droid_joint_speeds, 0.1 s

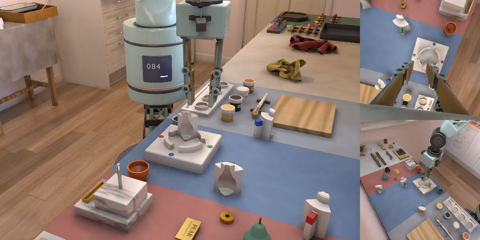R joints -10 36 114 -1 28 -150, 718 121 178, 3 0 -100, -33 -94 -1, 44. Torso joints 153. Base. Camera 1586 12 558, -89 5 -46, 6 100 0

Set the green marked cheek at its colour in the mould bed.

[-0.06, 0.29, -0.60, 0.06, 0.34, 0.12, 0.75, 0.000, 0.000, 0.000, 0.00]
